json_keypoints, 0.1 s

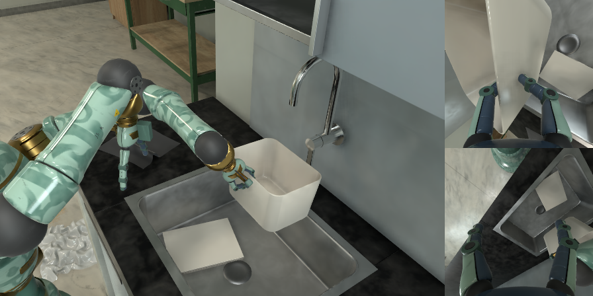R 354 59 467, 0 0 -100, 0 100 0, 83, tips 0 -50 96, 0 49 97. L 536 236 307, 39 40 -83, -59 -59 -56, 0, tips 0 4 95, 0 -6 96. Camera 628 -431 912, -18 78 -60, 97 22 0
{"right": {"points": [354.0, 59.1, 586.7, 353.8, 7.2, 466.8, 353.7, 110.4, 466.5], "thumb": [0.0, -49.5, 96.4], "index": [0.0, 49.0, 96.9]}, "left": {"points": [489.6, 187.8, 406.8, 530.4, 230.0, 301.6, 542.1, 241.7, 312.7], "thumb": [0.0, 4.0, 95.4], "index": [0.0, -6.4, 96.2]}}

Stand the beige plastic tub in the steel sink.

{"right": {"points": [354.1, 59.2, 586.6, 353.8, 7.4, 466.7, 353.8, 110.6, 466.4]}, "left": {"points": [520.8, 150.7, 393.6, 562.0, 193.0, 288.7, 573.8, 204.7, 299.9], "thumb": [0.0, -5.5, 90.2], "index": [0.0, 9.5, 87.4]}}
